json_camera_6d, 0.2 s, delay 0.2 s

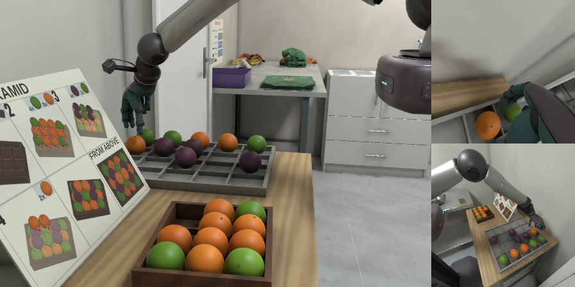R -217 -47 1194, -1 96 26, -50 -23 84, 65, tips 15 7 125, 24 86 125, 6 87 126, -10 40 66, -22 39 60. Base. Camera 1205, 1 -96 -27
{"arm": {"position": [-0.217, -0.047, 1.194], "rotation": [-0.867, 0.126, -0.482, -0.498, -0.231, 0.836], "gripper": 0.065, "thumb": [0.015, 0.007, 0.125], "index": [0.024, 0.086, 0.125], "middle": [0.006, 0.087, 0.126], "ring": [-0.010, 0.040, 0.066], "little": [-0.022, 0.039, 0.060]}, "base": [0.000, 0.000, 0.000]}

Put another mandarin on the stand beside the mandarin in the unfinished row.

{"arm": {"position": [-0.216, -0.033, 1.197], "rotation": [-0.867, 0.126, -0.482, -0.498, -0.231, 0.836], "gripper": 0.065, "thumb": [0.015, 0.006, 0.125], "index": [0.024, 0.087, 0.125], "middle": [0.006, 0.087, 0.126], "ring": [-0.010, 0.040, 0.066], "little": [-0.021, 0.039, 0.060]}, "base": [0.000, 0.000, 0.000]}
